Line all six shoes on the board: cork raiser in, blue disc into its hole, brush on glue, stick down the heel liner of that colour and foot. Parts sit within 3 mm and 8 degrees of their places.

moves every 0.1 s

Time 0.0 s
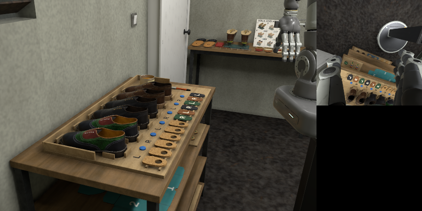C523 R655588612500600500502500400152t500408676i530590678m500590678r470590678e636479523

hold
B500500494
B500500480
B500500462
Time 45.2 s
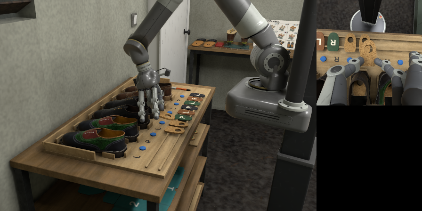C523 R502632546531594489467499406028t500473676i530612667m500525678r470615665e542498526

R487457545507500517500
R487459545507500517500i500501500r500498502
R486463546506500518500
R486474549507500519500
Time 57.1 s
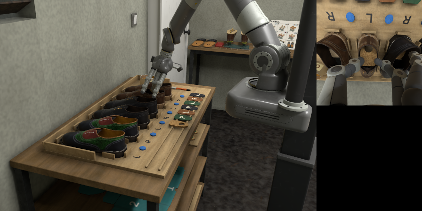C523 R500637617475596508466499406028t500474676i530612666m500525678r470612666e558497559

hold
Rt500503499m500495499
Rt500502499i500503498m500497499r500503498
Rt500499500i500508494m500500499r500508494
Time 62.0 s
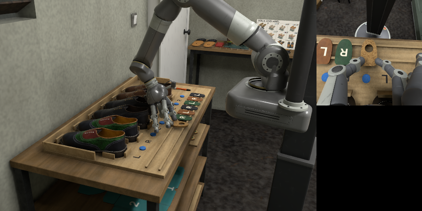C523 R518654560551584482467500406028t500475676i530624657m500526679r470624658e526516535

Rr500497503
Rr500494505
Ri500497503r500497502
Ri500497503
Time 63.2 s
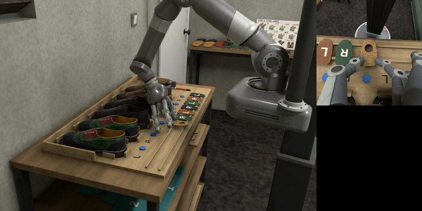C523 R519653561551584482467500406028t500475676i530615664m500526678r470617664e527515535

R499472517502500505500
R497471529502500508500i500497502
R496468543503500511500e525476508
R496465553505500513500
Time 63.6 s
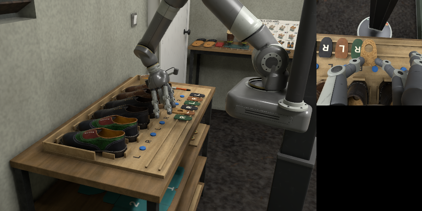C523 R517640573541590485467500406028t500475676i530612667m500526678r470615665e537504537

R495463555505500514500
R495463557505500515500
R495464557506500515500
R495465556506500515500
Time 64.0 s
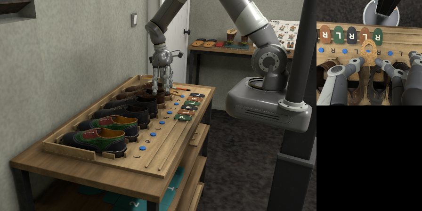C523 R515624598520598492467499406028t500475676i530612667m500526678r470615665e550495543

R495467557506500515500
R495473560506500516500e518495516
R495487562506500516500
R494501562506500517500
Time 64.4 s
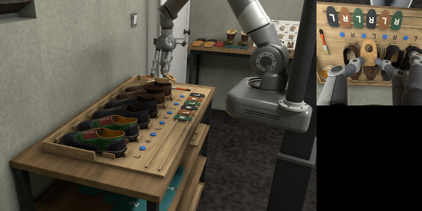C523 R512613624497600501467500406028t500475676i530612667m500526678r470615665e558493551

R495512557506500516500
R496516548505500513500
R497514532504500510500
R497509518503500506500
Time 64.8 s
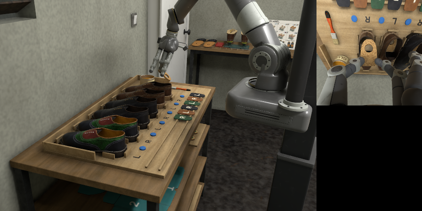C523 R510618645478597507467500406028t500475676i530612667m500526678r470615665e561498565

R498504507502500503500
hold
hold
hold
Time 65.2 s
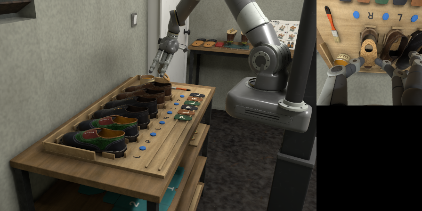C523 R510619647476597509467500406028t500475676i530612667m500526678r470615665e562499566

hold
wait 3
R499500500
hold
hold
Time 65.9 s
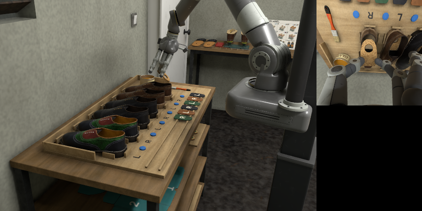C523 R509619647476597509467500406028t500475676i530612667m500526678r470615665e562499566

hold
R501509500500501503500
R501519500499501504500e510503514
R502526500499501504500e514506520
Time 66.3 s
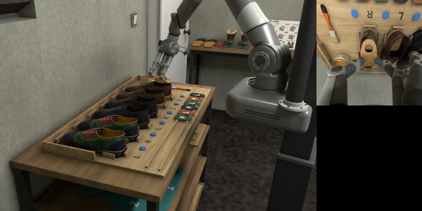C523 R509623647473596509466499406028t500475676i530612667m500526678r470615665e564500569

R503527500500501503500e516507520
R504524498e514507517
R504518498500500501500e510506514
R503513499e507505510
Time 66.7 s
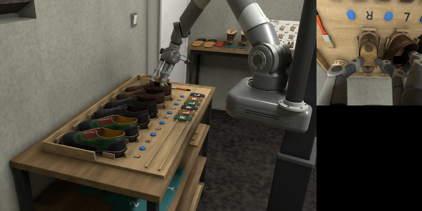C523 R511633647470595509466498406028t500474676i530612667m500526678r470615665e569503576

R502510499e506504508
R501507499
R501505499
hold
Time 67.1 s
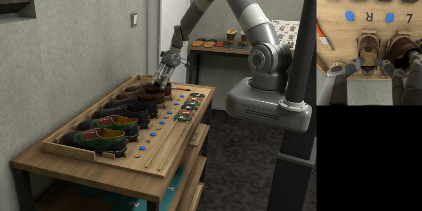C523 R511637647470595509466498406028t500474676i530612667m500525678r470615665e570504579

Rr500504497
Rt500502499i500503498m500497499r500505496
Rt500499500i500509494m500499500r500508493
Rt500497499i500512491m500502500r500508493
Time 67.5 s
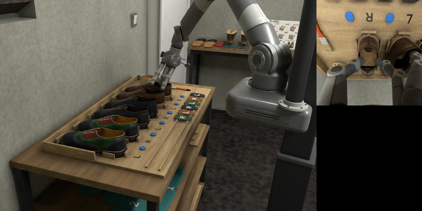C523 R511637647470595509466498406028t500474676i530616664m500525678r470618663e571504579

Rt500496500r500505496
Rt500497500i500504496r500505496
Ri500502498r500504497
hold
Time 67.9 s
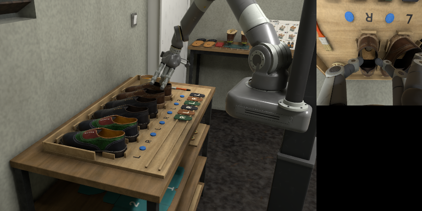C523 R511637646470595509465498406033t500471676i530623659m500527678r470623659e571504579

Ri500504496
Ri500504496
hold
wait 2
R500489500t500496500m500504500
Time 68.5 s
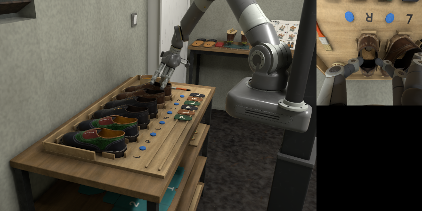C523 R511637647470595509465498406033t500471676i530622659m500527678r470625657e571504579

R499479500500502500500t500487500m500513500
R496475501498510499500t500479500m500520500
R491478502495518498500t500474500m500525500
R486482505493526497500t500472500m500527500
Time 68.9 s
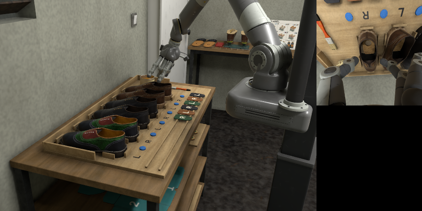C523 R510627647472596510452495412068t500454676i530622659m500545678r470625657e568501573

R484487506492532497500t500473500m500528500
R482492506491535498500t500472500m500528500
R482496506490536499500t500469499m500525500
R483499507490536501500t500480500m500519499
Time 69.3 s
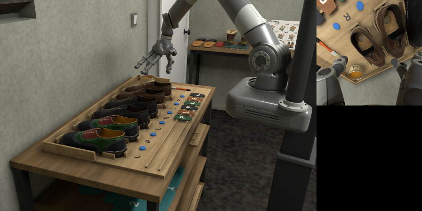C523 R502623650480598508415487449136t500421677i530622659m500580679r470625657e557505570

R483502507491536503500e478515498
R484506506492536504500t500494499
R484509506493535505500t500497499
R487513506494530505500
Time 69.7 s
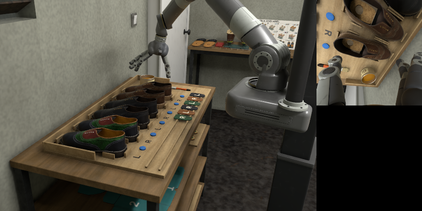C523 R496625652479598506402480496152t500409676i530622659m500591678r470625657e548512570

R490514504496525505500
R492511503498517504500
R495506501499510502500
Rt500499500
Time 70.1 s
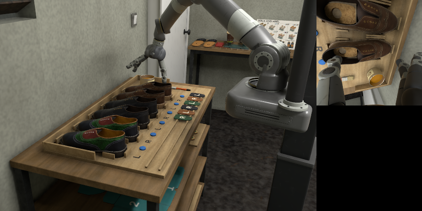C523 R491630654476597508409474531152t500408676i530622659m500591678r470625657e544515570

R500500500500501501500
hold
hold
hold
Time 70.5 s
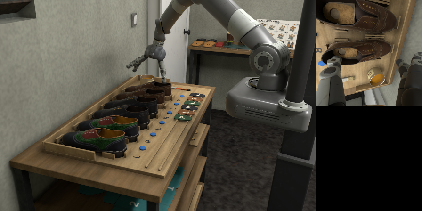C523 R491630654475596509409474532152t500407676i530622659m500591678r470625657e545515570

R499512500
R498524500
R498530501
R498528501
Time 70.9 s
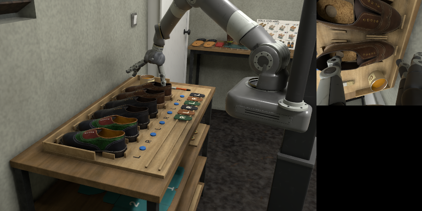C523 R490639654475597508409474532152t500407676i530622659m500591678r470625657e543519573

R499520500
R500511499
R502505499
R504501499
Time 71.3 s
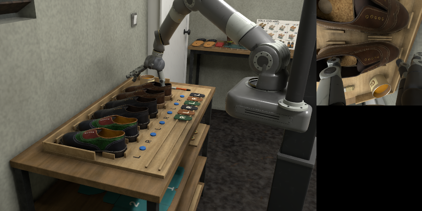C523 R491645654475597508409474532152t500407676i530622659m500591678r470625657e542522575

R504499499
R503500499
R502500500
hold
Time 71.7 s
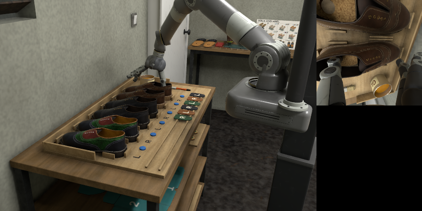C523 R492645654475596509409474532152t500407676i530622659m500591678r470625657e543521575

hold
hold
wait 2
R498489500
R496477500
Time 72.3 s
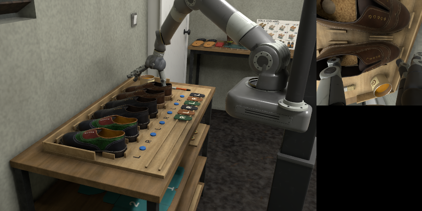C523 R492643654475596509409474532152t500407676i530622659m500591678r470625657e543521574

R494466496e499486486
R492461491
R490463480
R489471469
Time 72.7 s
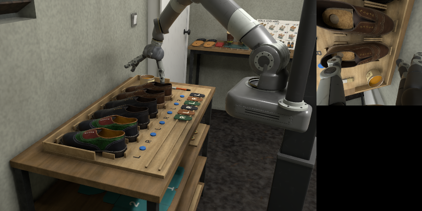C523 R488628650475596509409473532152t500407676i530622659m500591678r470625657e544512566

R486488459
R485506455
R486519457
R488524463
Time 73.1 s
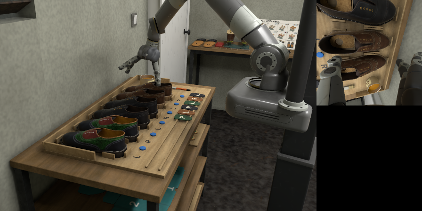C523 R482628631475596509409473532152t500407676i530622659m500591678r470625657e543506556

R494529476
R499532489
R501528497
R500519499
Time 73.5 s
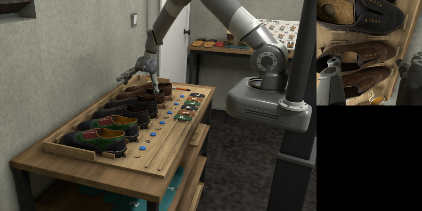C523 R481641625475597509409474532152t500407676i530622659m500591678r470625657e539510556

R500512499
R501508500
R503504502e497503500
R504501502e498502499
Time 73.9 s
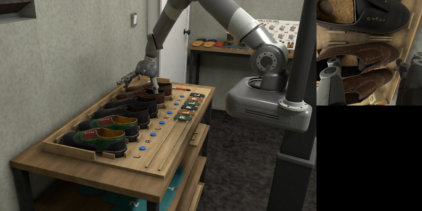C523 R481645625475596509409474532152t500407676i530622659m500591678r470625657e538512557

Re500501500
hold
hold
hold
hold
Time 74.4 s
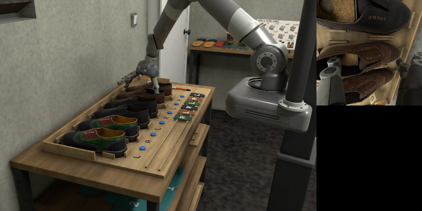C523 R482645625475596509409474532152t500407676i530622659m500591678r470625657e538512557

R499489500
R497477500
R496468500
R495465499
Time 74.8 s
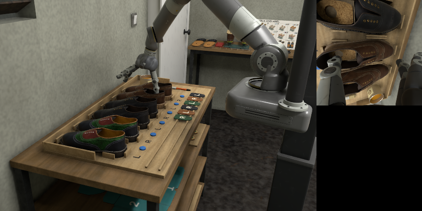C523 R480634625475596509409473532152t500407676i530622659m500591678r470625657e540508554

R495471497
R497480494
R494486482
R490489470
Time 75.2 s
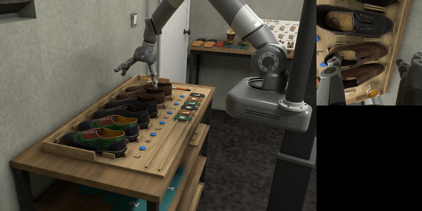C523 R478626619475596509409473532152t500407676i530622659m500591678r470625657e543503549

R486492459
R484496453
R484499451
R484500451e497495470
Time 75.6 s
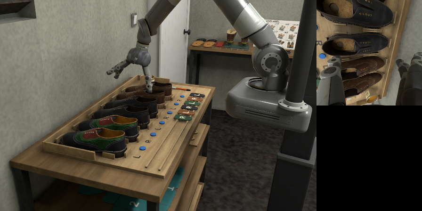C523 R471624599475596509409473532152t500407676i530622659m500591678r470625657e543499537

R484500451
R483501451
R484502452
R485502454
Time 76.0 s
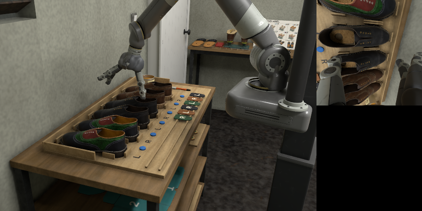C523 R464625578475596509409474532152t500407676i530622659m500591678r470625657e542497525

R488505462
R491509472
R495515485
R498521494
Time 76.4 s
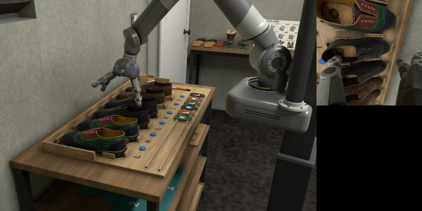C523 R460630567475596509409474532152t500407676i530622659m500591678r470625657e540499518

R501528499
R502531500
R502526500
R501519500
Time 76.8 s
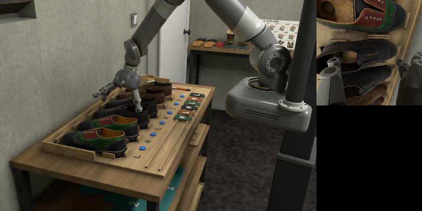C523 R461642567475597509409474532152t500407676i530622659m500591678r470625657e535504521

R501512500e493507501
R501508500
R500504498
R500501497
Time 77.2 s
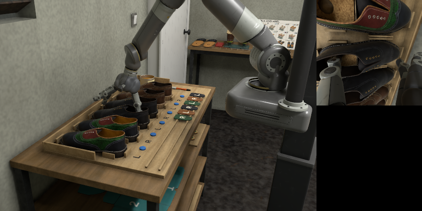C523 R461645567475596509409474532152t500407676i530622659m500591678r470625657e533506522

hold
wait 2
R500500500
hold
hold
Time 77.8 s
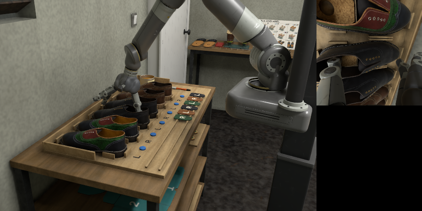C523 R461645566475596509409474532152t500407676i530622659m500591678r470625657e533505521

R499488501
R498475502t500504500i500503497m500495501
R498466502500499499500t500512500m500487501
R499464503500498499500m500488500
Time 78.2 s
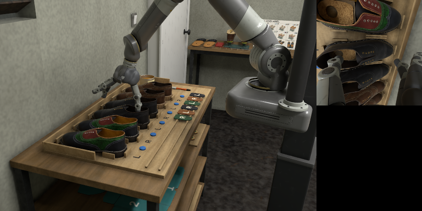C523 R460634567476597508409474531143t500415677i530621660m500582679r470625657e537502519

R500470503500498499500t500510499i500503497m500490499
R504479503500496499500t500508499m500490499
R511484506499491499500t500507499m500489499
R520487510499485498500t500506500m500488500
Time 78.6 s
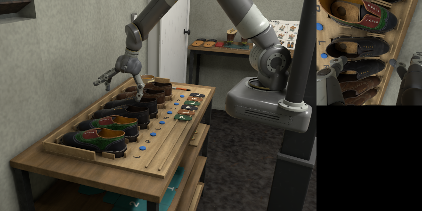C523 R463624569476597505405475521121t500425676i530621661m500569678r470625657e543496520

R529490515499478496500t500507500m500488500
R536495519500472495500t500507500m500487501
R539499520500470494500t500508499m500488500
R540500520500469494500t500509500m500488500
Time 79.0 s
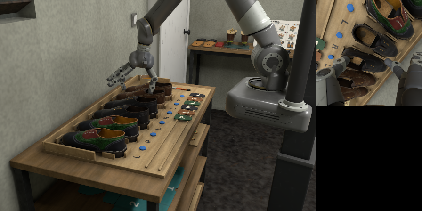C523 R480622576483598497404483480098t500433676i530621661m500554678r470625657e551492531

R540500520501469495500t500509500m500488500e512495517
R540500520502469495500t500509500m500488500
R540500519503469495500t500510500m500488500
R540500520503469495500t500510500m500488500
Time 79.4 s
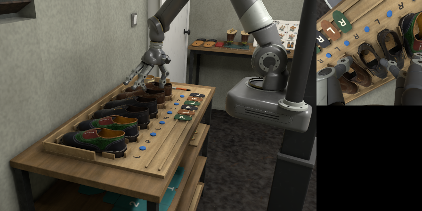C523 R497622585492600494423490437074t500442676i530621661m500540678r470625657e557489538

R540502520504469495500t500510500m500488500
R539505519504469496500t500510500m500488500
R535519516504472497500t500511500m500488500
R529533514504477497500t500512500m500488500
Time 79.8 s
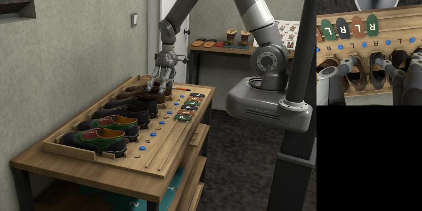C523 R514628593498600498457498410049t500454676i530621661m500526678r470625657e562488543

R518543509502486498500t500512500m500494500
R508545504501494499500t500512500m500494500
R503535501501498500500t500513500m500496500
R502520500t500513500
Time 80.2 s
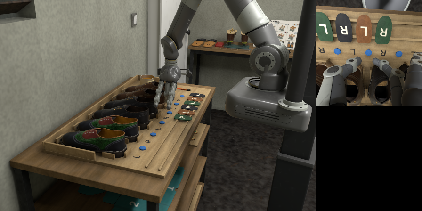C523 R517645595500600500467500406028t500467676i530621661m500519678r470625657e555495551

R501508499t500513500
R500502500500500500500t500501499m500497499
Rt500502499i500502498m500495499r500496504e498501497
R500500500t500503500i500504496m500499500r500500501
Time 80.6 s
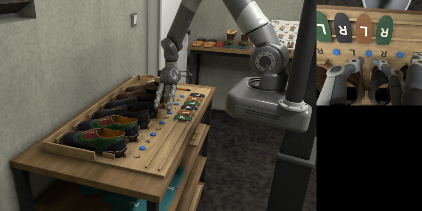C523 R518646595500600500467500406018t500474676i530620661m500515678r470624658e554496552

Rt500505499i500503497m500497499r500497502
Ri500501499r500497502
Rt500501500i500505495m500502500r500502498
Rt500501500i500504496m500499500r500504496
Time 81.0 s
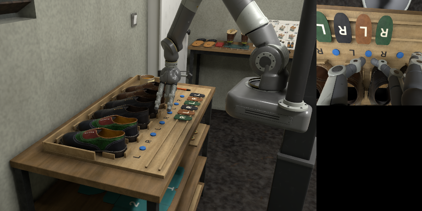C523 R518646594500600500467500406014t500478675i530619662m500515677r470618662e554496551

R500501500t500502501i500506494m500504501r500507494
R501510500t500501500i500505496m500499500r500505496
R501519500t500501499i500503498m500498499r500502498
R500521500t500502500i500505496m500502500r500504497
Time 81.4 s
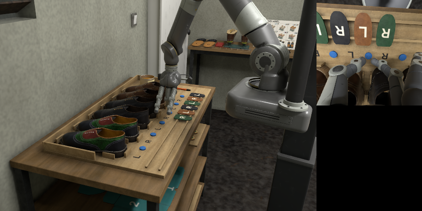C523 R518652594500600499467500406012t500479675i530621660m500514677r470622660e552498554

R500517500i500504496m500503501
R501512500t500501501
R500508500i500503497
R500504500i500505496
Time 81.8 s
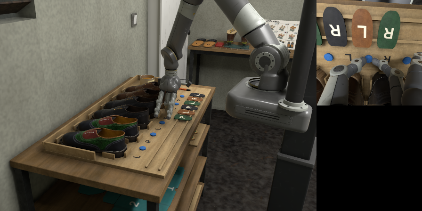C523 R518657595500600500467500406014t500480676i530621660m500517678r470624658e549502557

Ri500503497
Ri500503497
Rt500504500i500501499m500496500
Rt500505500m500495500
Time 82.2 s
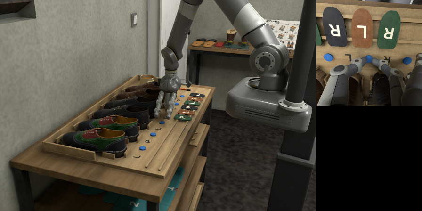C523 R518657595500600500467500406011t500481676i530625657m500516678r470624658e549502557

Rt500505500m500495500
Rt500505500m500494500
Rt500505500m500494500
Rt500505500m500494500
